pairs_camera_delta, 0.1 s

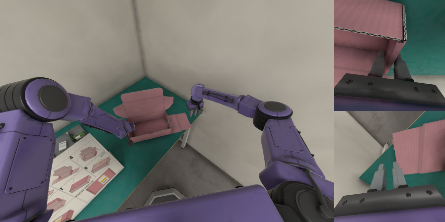R 176 18 831, 0 62 78, -97 20 -16, 20. L -245 109 777, -14 12 98, -97 20 -16, 26. Base. Head -9 52. Camera 1535, 0 -62 -79

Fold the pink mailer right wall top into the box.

R: position x=+0 y=+0 z=+0 | L: position x=+0 y=+20 z=+26 rotation rx=+0.2 ry=+0.1 rz=+0.0 | base forward=+0 left=+0 turn_left=+0.0
